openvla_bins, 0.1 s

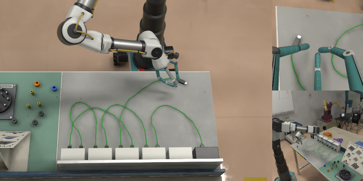R 187 -31 1859, 45 63 63, -54 76 -37, 19, tips 0 -31 200, 8 4 199, -7 5 200. Base. Camera 1753, 4 -41 -91

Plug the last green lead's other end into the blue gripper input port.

133 124 134 130 127 124 28 128 128 128 128 128 128 128 128 128 128 128 128
